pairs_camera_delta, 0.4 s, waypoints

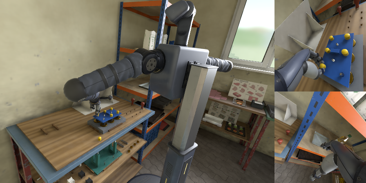R 336 -172 1364, -12 93 33, -64 -33 69, 96, tips 15 -12 123, 21 106 124, 4 106 125, -13 107 122, -28 104 102. L -292 162 1032, -12 93 34, 16 35 -92, 10, tips 15 -33 124, 24 -59 125, 6 -57 125, -10 -43 56, -22 -42 51. Base. Camera 632, 12 -94 -33

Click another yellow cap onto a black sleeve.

R: position x=-2 y=+0 z=+1 rotation rx=-0.1 ry=+0.0 rz=-0.1 | L: position x=-1 y=+2 z=+2 rotation rx=+0.0 ry=+0.0 rz=+0.1 grip=-10 thumb thumb_x=+4 thumb_y=-32 thumb_z=-15 index index_x=-3 index_y=+15 index_z=-6 middle middle_x=-1 middle_y=+15 middle_z=-7 ring ring_x=+0 ring_y=+1 ring_z=+1 little little_x=+0 little_y=+0 little_z=+0 | base forward=+0 left=+0 turn_left=+0.0
